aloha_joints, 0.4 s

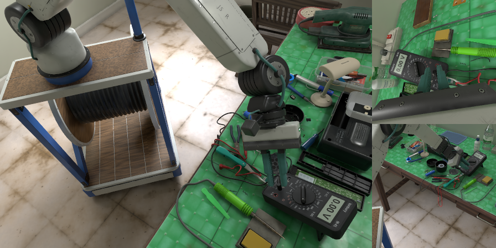R joints -51 47 89 -72 38 143, 821 479 66, 71 -5 -70, -41 -83 -36, 16. Camera 1026 284 582, -62 5 -78, 21 97 -10
[-0.883, 0.823, 1.548, -1.257, 0.659, 2.491, 0.14]

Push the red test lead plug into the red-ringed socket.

[-0.839, 0.706, 1.647, -0.917, 0.545, 1.845, 0.14]
